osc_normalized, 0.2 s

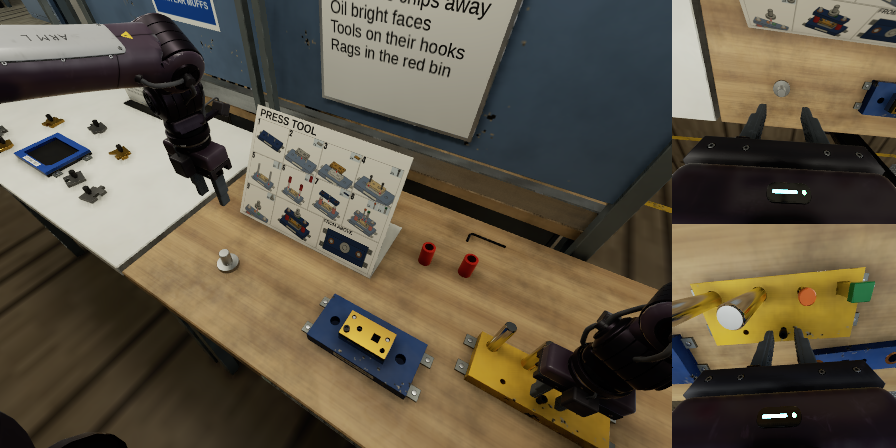R 335 -318 63, 0 1 -100, -36 -93 -1, 29. L 553 347 223, 0 0 -100, -34 -94 0, 49. Base. Camera 132 13 666, 65 12 -75, 18 -98 0

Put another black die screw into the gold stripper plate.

[-0.001, -0.005, -0.062, 0.000, 0.000, 0.000, 0.48, 0.003, 0.000, -0.002, 0.000, 0.000, 0.000, 0.11, 0.000, 0.000, 0.000]
